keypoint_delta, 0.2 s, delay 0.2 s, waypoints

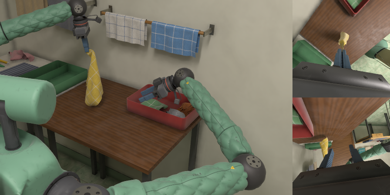R -3 727 1332, -85 52 13, -14 2 -99, 50. L -281 590 1554, 14 99 1, -2 2 -100, 2. Camera 903, 1 48 88, 100 -2 0

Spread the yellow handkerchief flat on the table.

R489524467502457538477456544 L524464457476502491488502498
